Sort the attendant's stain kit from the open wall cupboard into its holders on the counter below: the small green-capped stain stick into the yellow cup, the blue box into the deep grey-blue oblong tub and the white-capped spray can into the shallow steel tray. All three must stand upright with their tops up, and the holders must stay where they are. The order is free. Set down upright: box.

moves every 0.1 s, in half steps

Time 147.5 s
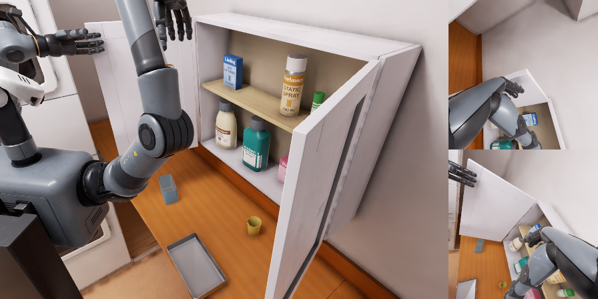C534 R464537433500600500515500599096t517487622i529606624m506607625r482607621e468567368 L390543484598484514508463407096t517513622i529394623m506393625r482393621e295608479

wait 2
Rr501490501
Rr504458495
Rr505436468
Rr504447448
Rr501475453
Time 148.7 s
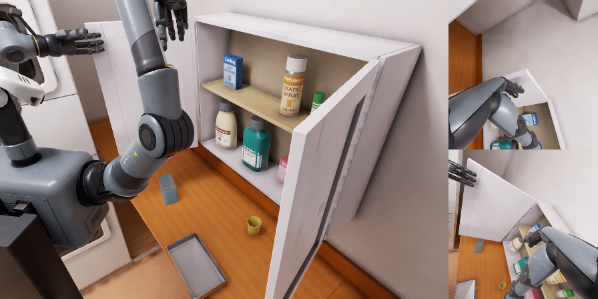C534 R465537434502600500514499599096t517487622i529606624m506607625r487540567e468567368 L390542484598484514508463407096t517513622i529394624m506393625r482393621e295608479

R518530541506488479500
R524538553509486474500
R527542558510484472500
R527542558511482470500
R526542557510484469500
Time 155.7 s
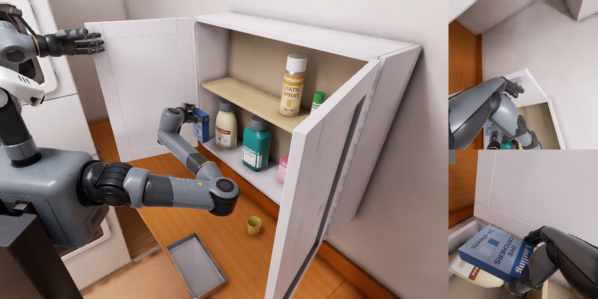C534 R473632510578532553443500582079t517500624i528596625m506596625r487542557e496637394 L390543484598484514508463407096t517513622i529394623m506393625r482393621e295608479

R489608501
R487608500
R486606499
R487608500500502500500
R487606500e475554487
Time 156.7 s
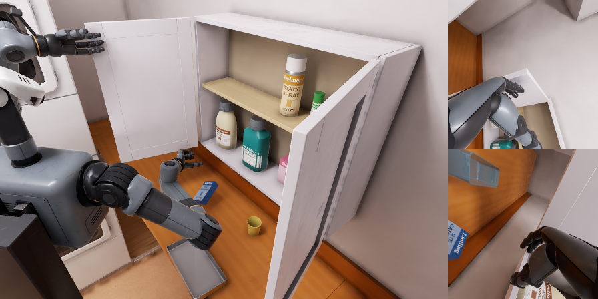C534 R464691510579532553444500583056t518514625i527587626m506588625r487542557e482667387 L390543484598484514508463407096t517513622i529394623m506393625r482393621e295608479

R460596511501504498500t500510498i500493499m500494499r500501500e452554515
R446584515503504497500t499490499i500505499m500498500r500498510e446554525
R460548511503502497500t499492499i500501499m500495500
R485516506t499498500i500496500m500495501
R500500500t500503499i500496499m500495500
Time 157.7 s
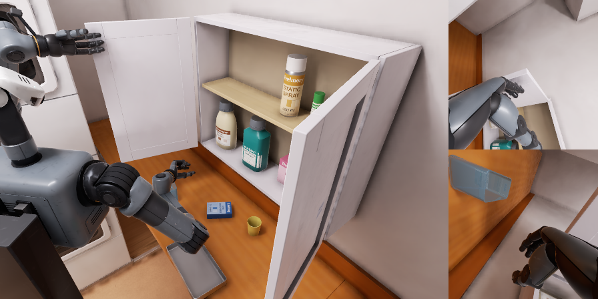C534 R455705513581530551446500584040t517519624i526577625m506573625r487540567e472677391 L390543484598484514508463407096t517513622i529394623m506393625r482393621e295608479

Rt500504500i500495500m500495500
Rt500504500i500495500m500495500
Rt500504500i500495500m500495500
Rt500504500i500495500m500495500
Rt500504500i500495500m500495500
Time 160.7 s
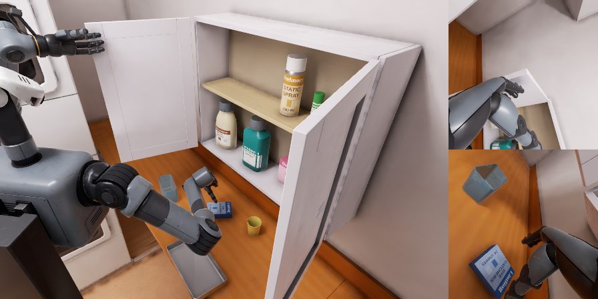C534 R486730495533594504480503598096t517487622i529602625m506607625r487540567e482667383 L390543484598484514508463407096t517513622i529394623m506393625r482393621e295608479

R554544475496514536500
R554546475498514534500
R552546475501514534500
R550546477499514533500
R542538480500512528500
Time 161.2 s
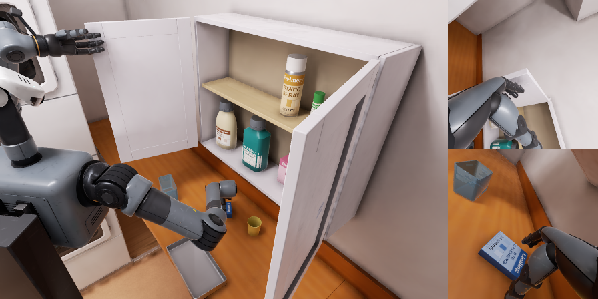C534 R500743488502600500492500600096t517487622i529602625m506607625r487540567e486662383 L390543484598484514508463407096t517513622i529394623m506393625r482393621e295608479

R531526487501508521500
R516514493
R505504497500502503500e505494504
hold
R498498499
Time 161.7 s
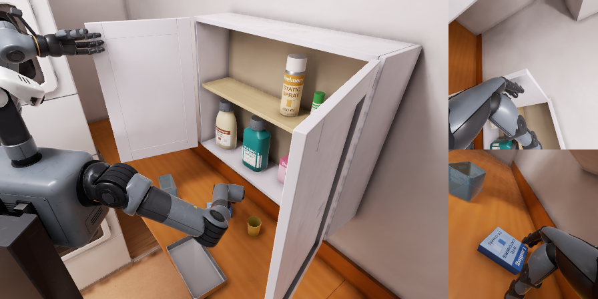C534 R503745487495600500495499600096t517487622i529602625m506607625r487540567e487660385 L390543484598484514508463407096t517513622i529394624m506393625r482393621e295608479

hold
R503510513499500502500
R503524531
R503534547499500504500
R503540549499502504500t500501501m500499500
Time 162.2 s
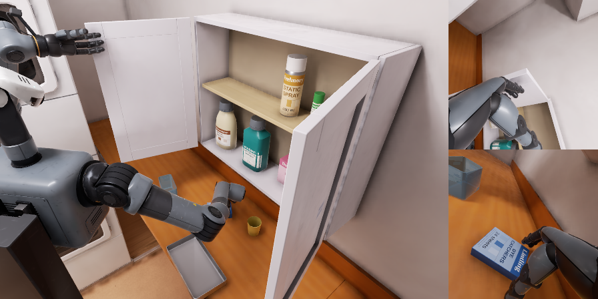C534 R503751494492600500495500600096t517487622i529602625m506607625r487540567e485663393 L390543484598484514508463407096t517513622i529394623m506393625r482393621e295608479

R505542538t500501500m500500499
R506540518
R505536504t500499500
R506530499
R503520500
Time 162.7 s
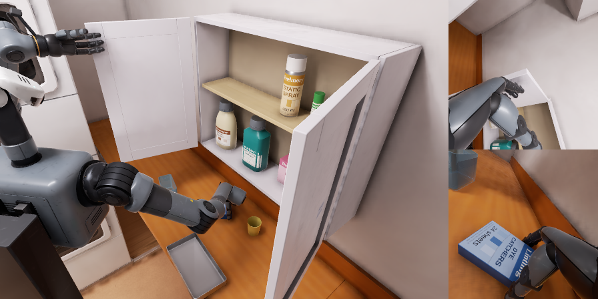C534 R504761498492600499496500600096t517487622i529602625m506607624r487540567e479668404 L390542484598484514508463407096t517513622i529394623m506393625r482393621e295608479

hold
R500502500i501505498
Ri500502499m500498500
Ri500496500m500492500
Ri499490500m500487500
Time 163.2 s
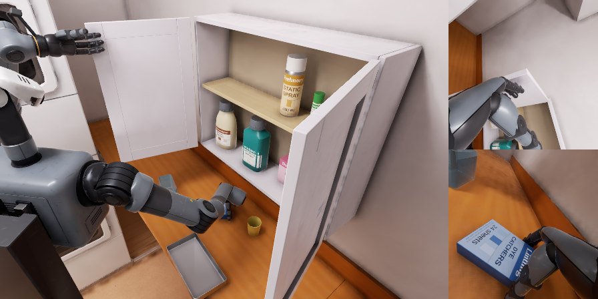C534 R504761498492600499496500600096t517486622i528599626m506602624r487540567e479669404 L390543484598484514508463407096t517513622i529394623m506393625r482393621e295608479

Ri500503499m500487500
Rt500504501i500504499m500500501
Rt500508503i500503500m500502501r500500498
hold
Rt500509503i499493501m500495500r500500497
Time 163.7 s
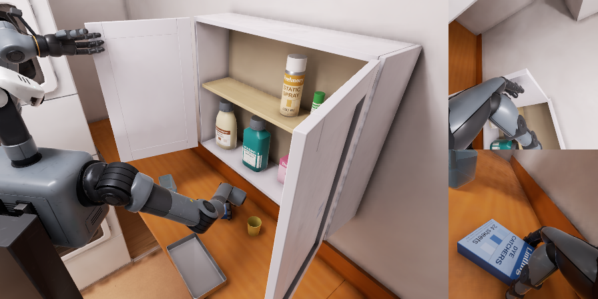C534 R505761498492600499496500600091t517491623i528600625m506597625r487540565e479669404 L390543484598484514508463407096t517513622i529394623m506393625r482393621e295608479

hold
Ri500495500
Rt500509502
Rt500508502m500496500
Rt500508502i500497501m500495500r500501499
Rt500509502i500496501
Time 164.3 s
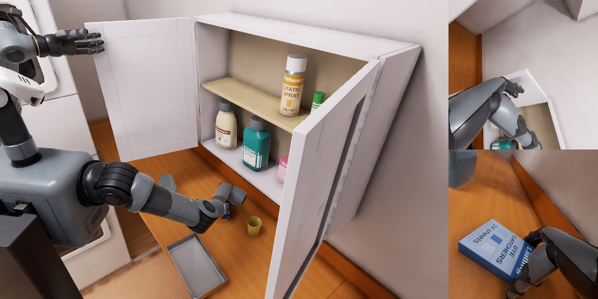C534 R505761498492600499496501600087t517493624i528597625m506595625r487541563e479669404 L390543484598484514508463407096t517513622i529394623m506393625r482393621e295608479

R497486500
R492468501502500501500t500512503i500494501m500494500r500500499
R477450497t500512502m500492499
R455438492t500513502i500494500r500500498
R436434486
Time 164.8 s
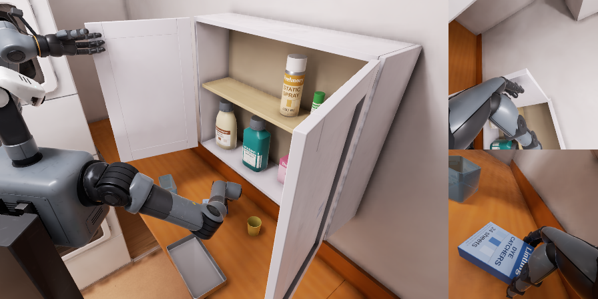C534 R498750497492600500496500600082t516496624i528595625m506595624r487541561e483666396 L390543484598484514508463407096t517513622i529394623m506393625r482393621e295608479

R426434486t501514502i500493501m500490500
R419440485
R413448483t501515502i500492501m500489500r500500499
R410450483500498497500
R408448486500498490500t500517502i500491501m500488499
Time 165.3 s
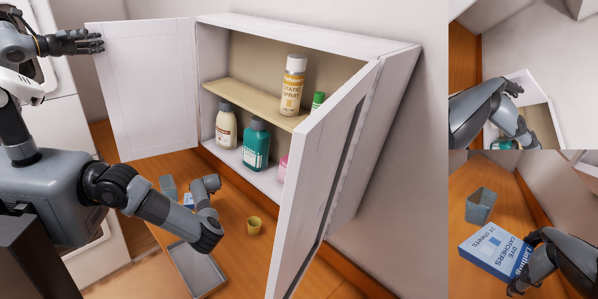C534 R475734492494600501496499600081t517497625i528595625m506594625r487541560e484664382 L390543484598484514508463407096t517513622i529394623m506393625r482393621e295608479

R418452490501498480500
R431456495503498471500t500519502i500490501m500487499r500501499
R449464502504498467500t501520502i500490501
R462470505505498465500
R474476507506498464500t501522502i500489501m500486499r500500499
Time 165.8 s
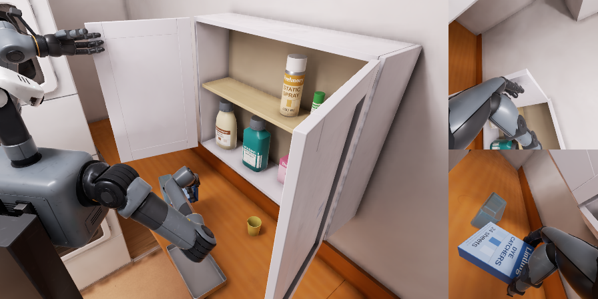C534 R461723492523597505494496600080t516498625i528594625m506594625r487542559e478671380 L390543484598484514508463407096t517513622i529394623m506393625r482393621e295608479

R479480506506498464500
R482482506505498465500t501524502i500487501m500484499r500500499
R482482509504496464500
R480482512505496463500t502526502i499486501m500483499r500501499
R477484515506496464500t502527502i499486501
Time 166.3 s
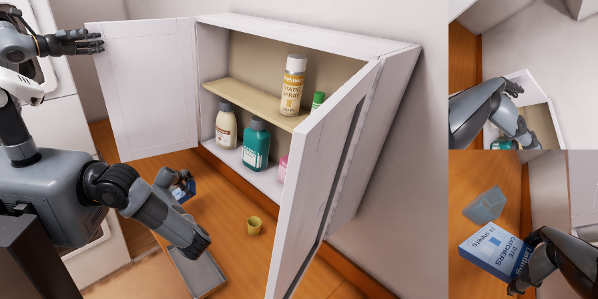C534 R457718495554584511490493599079t516498625i528594625m506594625r486543558e474675385 L390543484598484514508463407096t517513622i529394623m506393625r482393621e295608479

R475486518506496464500
R472486521505496465500
R470488524505494465500
R464488528505492465500
R459490534505492465500
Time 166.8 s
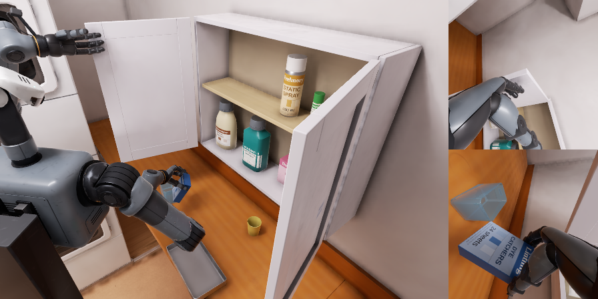C534 R449713502577561519482492598079t517499625i528594625m506594625r486543557e468680395 L390543484598484514508463407096t517513622i529394623m506393625r482393621e295608479

R457490537505492465500
R452492543505490465500
R448494548505488465500
R444494552507486467500
R443494554505486468500
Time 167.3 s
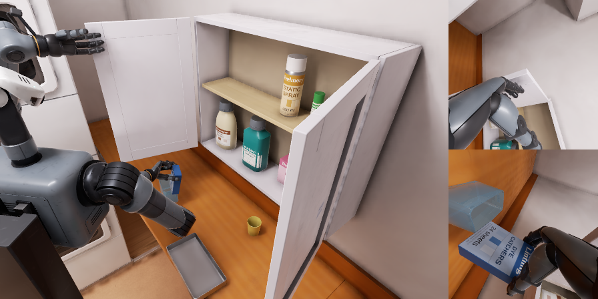C534 R435710515590531530470494595079t517499625i528594625m506594625r486543557e459683411 L390543484598484515508463407096t517513622i529394623m506393625r482393621e295608479

R443494554504488470500
R447496552504488470500e463492560
R455496543503488474500
R470496530502492481500
R485498516502496491500t501526501i500485501m499482498r500500499
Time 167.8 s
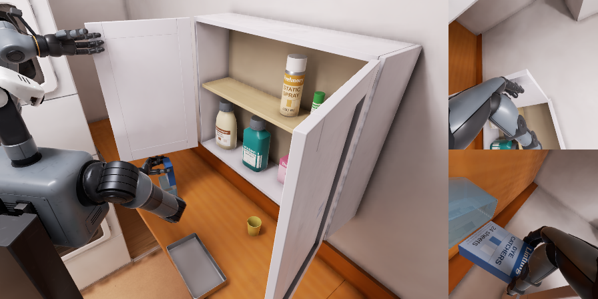C534 R423708527592508539461499592079t517499625i528594625m506594625r486543557e450681425 L390543484598484515508463407096t517513622i529394623m506393625r482393621e295608479

R493500505
hold
hold
R488518498499498502500
R477538497497498503500
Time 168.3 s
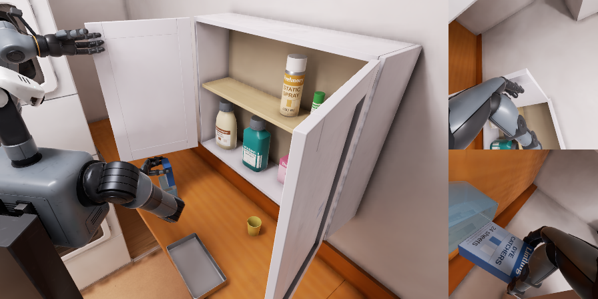C534 R421711527591509540460499592078t517499625i528594625m506594625r486543556e448681426 L390543484598484514508463407096t517513622i529394623m506393625r482393621e295608479

R484556497496498505500
R499568502496498505500
R506574502496500505500
R506572502498500506500
R502566501t501525502i500485501m499482499
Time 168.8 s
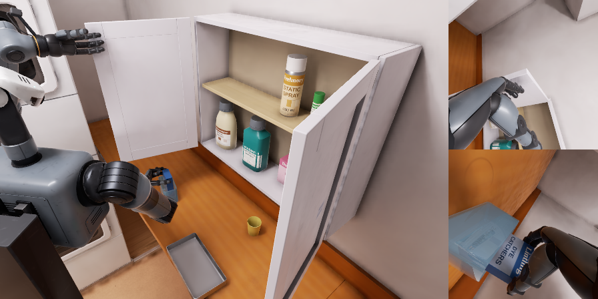C534 R421730527591513540460500591078t517499625i528594625m506594625r486543556e441683426 L390543484598484514508463407096t517513622i529394623m506393625r482393621e295608479

R500558500499500502500i500485501m499482499
R500540500i500485501m499483499
R500524500t500519502i500489501m499487499
Rt500507501i500496501m500496500
R500506497t501500500i500501500m500501500
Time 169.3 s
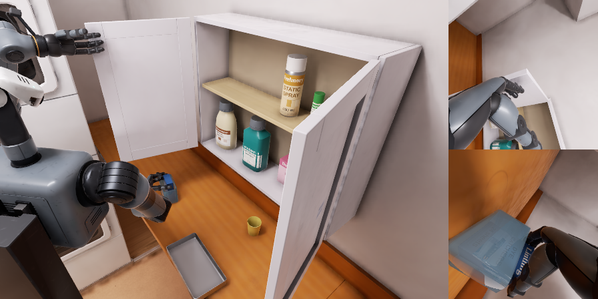C534 R420737527591514540459500591081t515497624i528595625m506594625r486543556e436684428 L390542484598484514508463407096t517513622i529394624m506393625r482393621e295608479

R501506498t501500500i500501500m500501500
Rt501499500i500501500m500501500
Rt501499500i500502500m500502500
hold
hold
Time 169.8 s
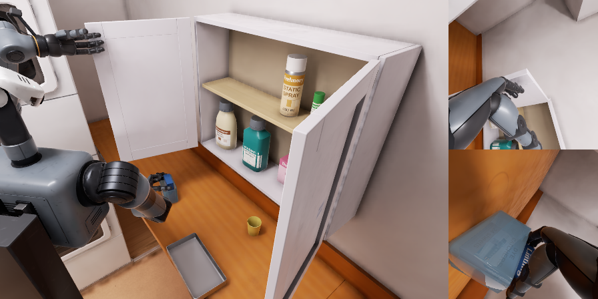C534 R420738527590514540459500591087t516494624i528598625m506598625r486543556e436684427 L390543484598484514508463407096t517513622i529394623m506393625r482393621e295608479

Rt501501500
hold
hold
R488480495t501496499i500502500m500506500r500499502
R475456490t500494499i500503500m500507500r500499505
R464442481503502500500i501506499r500499505e514500493
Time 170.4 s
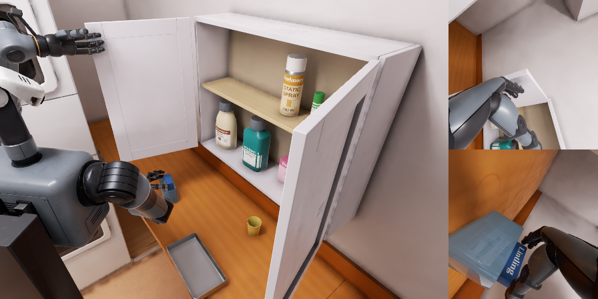C534 R417732526590514540459500591096t517490623i529601625m506603625r487542559e437684426 L390543484598484514508463407096t517513622i529394624m506393625r482393621e295608479

R464438471506502502500t500505500i500498500m500498499r500498508
R495434462516504505500t500512501i499491500m500491499
R531430456526506509500t500513501i499488500m500489500
R555430455531506510500t500510500i499490499m500488500r500500502
R565432455534506509500t500505500i500497500m500495500
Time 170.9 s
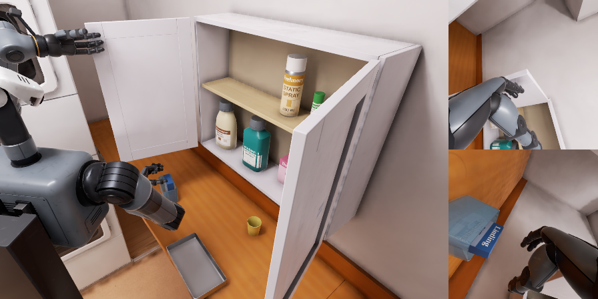C534 R422714515591514540464479591070t517504624i527589625m506591625r487540566e449684419 L390543484598484514507463407096t517513622i529394623m506393625r482393621e295608479

R565434455534508509500t500503500i500497500m500495500
R562432455535508511500t500504500i500497500m500499500
R562432455535508511500t500509500i500494500m500496500r500500498
R564432457534508512500t500501500i500499500m500499500r500500499e555476465
R564434457532508511500t500498500i500501500m500499500r500500501e552474468
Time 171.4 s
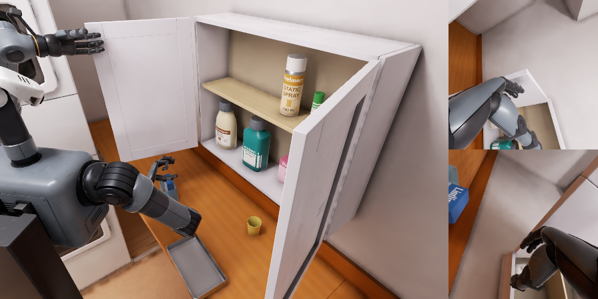C534 R439695503591514538474449582060t517510624i527586625m506588625r487540566e465680408 L390543484598484514507463407096t517513622i529394623m506393625r482393621e295608479

R565432455534508509500r500500501
R564432454534508509500
R564432454535508511500
R562434455535508511500
R562434455532508511500
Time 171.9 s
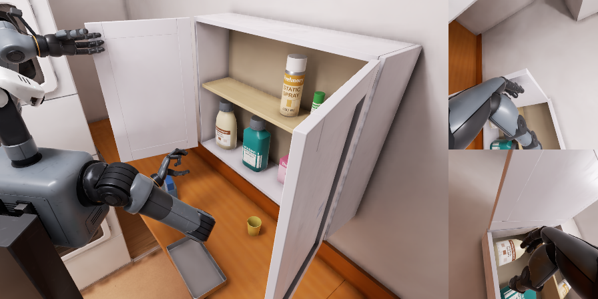C534 R456677490592513536486424563064t517506624i527587625m506588625r487540567e477672397 L390543484598484514507463407096t517513622i529394624m506393625r482393621e295608479

R560436459531506510500e535462467
R554440462529506508500e525470463
R543454470523506506500e508490462
R529470477516504505500
R514484489509502502500
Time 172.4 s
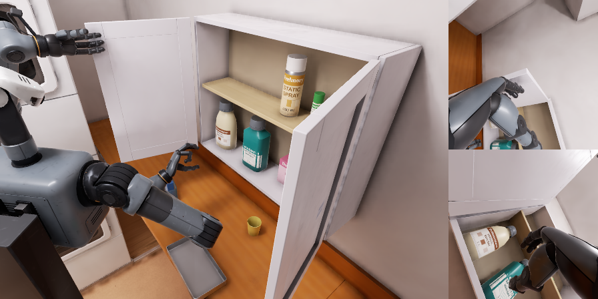C534 R468665482593513535495412546064t517506624i527587625m506588625r487540567e483666388 L390543484598484514508463407096t517513622i529394623m506393625r482393621e295608479

R504494498503502500500
hold
hold
hold
Rt500497500i500503500m500495499
Rt500492500i501509501m500478490
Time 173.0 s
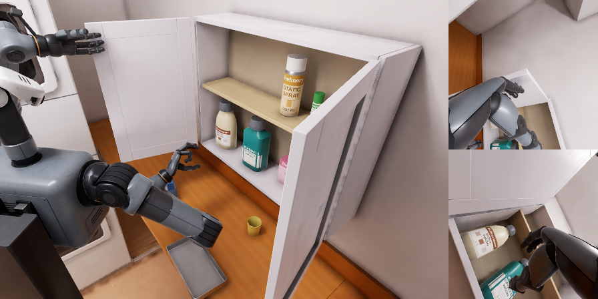C534 R468665482593512535495411546065t517506624i527588625m506587625r487540567e483666388 L390543484598484514508463407096t517513622i529394623m506393625r482393621e295608479

Rt500486499i501513500m500464473
Rt500484498i501512499m500463460
Rt500488498i501509498m500478462
hold
hold
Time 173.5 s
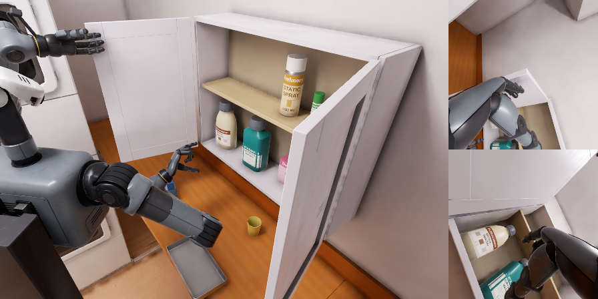C534 R468665482593512535495411546070t517488622i529604624m506544579r487540567e483666388 L390543484598484514508463407096t517513622i529394623m506393625r482393621e295608479

Rm500500496
Rm500500498
Rt500507502i500496502
R512486492506500505500t500514502i499488502
R528470484514502511500t500517501i498484501
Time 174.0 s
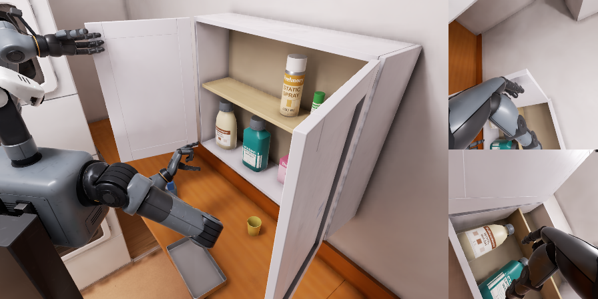C534 R470663481593514535497410543057t517496624i528597626m506544575r487540567e484665387 L390543484598484514508463407096t517513622i529394623m506393625r482393621e295608479

R545456477522502518500t500513500e505490463
R554444472526502522500t500503499i499493499e502488453
R558438467527502524500t500502500
R558438467528504523500
R558438470528504523500
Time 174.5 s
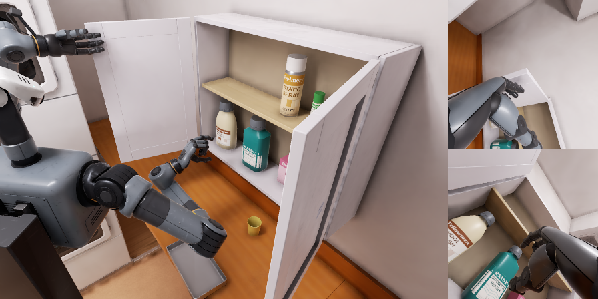C534 R485648474589525537518404521044t517505623i527587625m506544575r487540567e486659376 L390543484598484514507463407096t517513622i529394623m506393625r482393621e295608479

R558438470529504524500
R559440469528504523500
R559440469528504523500
R561438467529504524500e491494467
R561438467529504524500e489502473
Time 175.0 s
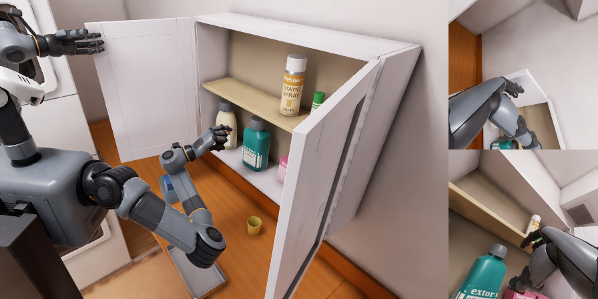C534 R502631466583535543541409495043t517506624i527587625m506544575r487540567e485655365 L390542484598484514507463407096t517513622i529394624m506393625r482393621e295608479

R559440469528504523500e485514480
R559438469528504523500e484522492
R559440469528504523500e484524500
R562440468528504523500e488524511
R562440468528504523500e495522525
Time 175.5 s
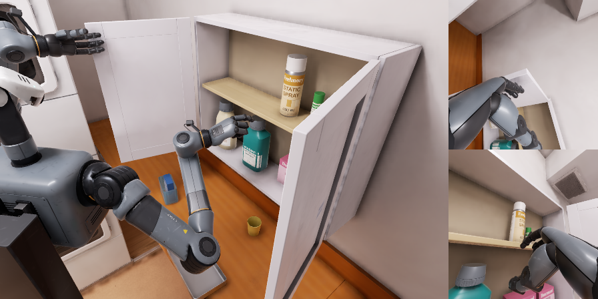C534 R518615458576541551559425472043t517506624i527587625m506544575r487540567e481660364 L390543484598484514508463407096t517513622i529394623m506393625r482393621e295608479

R561440467529504524500e501520534
R561440467528504526500e507514542
R562440468527504524500e515504548
R561440470528504523500e519496552
R559442469528504523500e521488553
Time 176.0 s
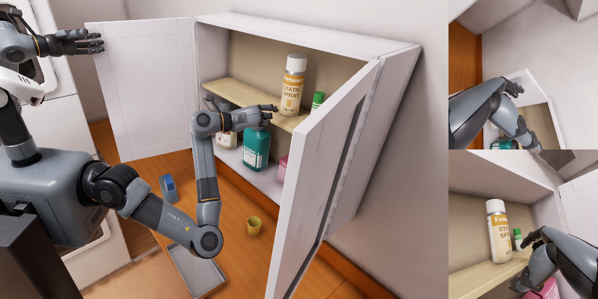C534 R534599450568543560573450453043t517506624i527587625m506544575r487540567e484662375 L390543484598484514508463407096t517513622i529394623m506393625r482393621e295608479

R561440467528504526500e525478554
R561440467527502524500e528470554
R561440467528502523500e528462551
R561442467528504523500e527454546
R558444470527504524500e528442528
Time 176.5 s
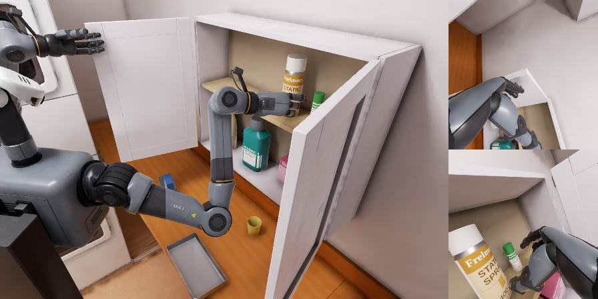C534 R551583441559541570580482443043t517506624i527587625m506544575r487540567e491654389 L390543484598484514508463407096t517513622i529394623m506393625r482393621e295608479

R555446470525504523500e526438519
R544454474522504518500
R532468483515502513500
R518484491
hold
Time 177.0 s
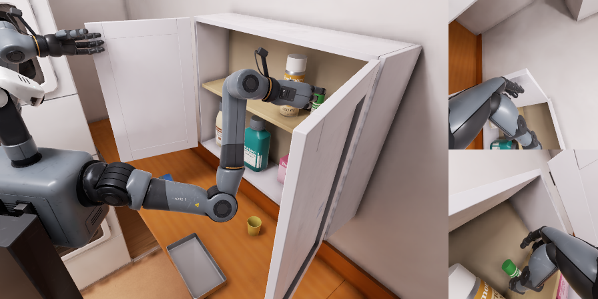C534 R560574437555538574580500440043t517506624i527587625m506544575r487540567e495642393 L390543484598484514508463407096t517513622i529394623m506393625r482393621e295608479

R500498500
hold
R500500500502500501500
R514510509503496500500
R530520520504490498500
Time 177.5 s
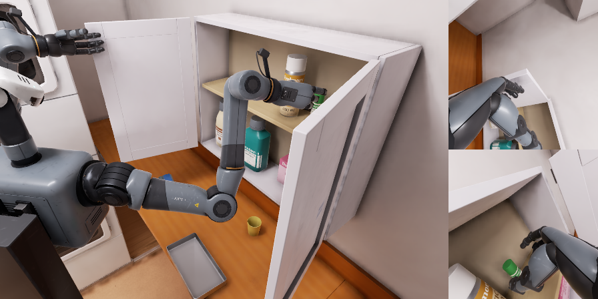C534 R562575438554537576581500442043t517506624i527587625m506544575r487540567e495642393 L390543484598484514508463407096t517513622i529394623m506393625r482393621e295608479

R546528530503486497500
R550532533504484498500i500498500
R545528534504488498500t500504500i500494500
R530520533501494498500
R520512529i500495500
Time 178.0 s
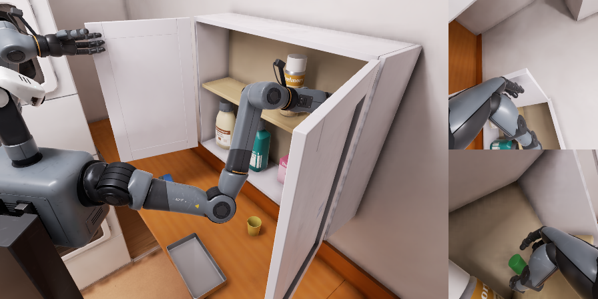C534 R573582447546535581587500451037t517509624i527581625m506544575r487540567e494646395 L390543484598484514508463407096t517513622i529394623m506393625r482393621e295608479

R513506526t500503500e502496501
R507504516e501496498
Rt500503500e500500497
Rt500501500i500498500
Rt500505500i500493500m500500498r500500498
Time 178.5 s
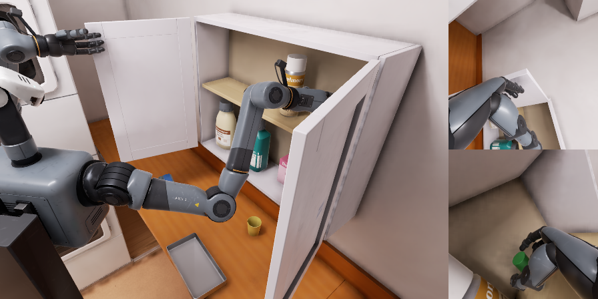C534 R574583450546535581587500450033t517512624i526579625m506544575r487540567e494645395 L390543484598484514508463407096t517513622i529394623m506393625r482393621e295608479

Rt500502500i500497500m500499500r500500501
Rt499507500i499493500r500500501
Rt499511500i499490500m500500501r500500501
Rt500511500i499489500
Rt500511500i499493500
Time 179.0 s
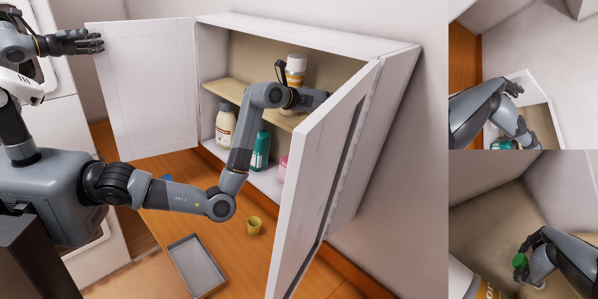C534 R574583450546535581587500450017t516522624i525568625m506544575r487540567e494645395 L390543484598484514508463407096t517513622i529394623m506393625r482393621e295608479

Rt501501500i500499500
Rt501504499i500493498m500500499r500500498
Rt501509497i499487496m500500497r500500497
Rt501513497i499486496
Rm500500497r500500497
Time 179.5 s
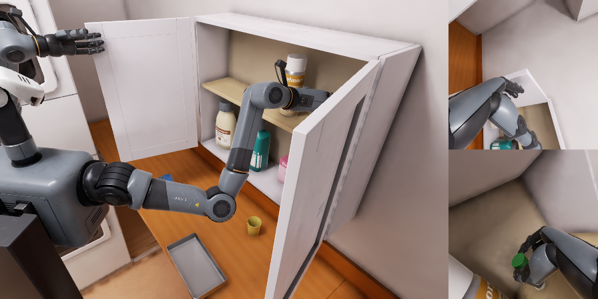C534 R574583450546535581587500450016t516523623i525566625m506544572r487540564e494645395 L390543484598484514508463407096t517513622i529394623m506393625r482393621e295608479

Rt501515497i499486496m500500497r500500497
Rm500500497
Rt502515497m500500497r500500497
hold
Rm500500497r500500497
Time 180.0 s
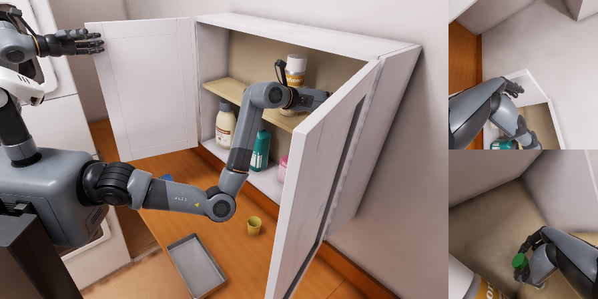C534 R574583450546535581587500450015t516523623i525566625m506544568r487540560e494645395 L390543484598484514508463407096t517513622i529394623m506393625r482393621e295608479

R493492486500498500500
R481484469500496500500
R468484445m500500497r500501498
R456492425500496500500
R450494415500496500500e491524480
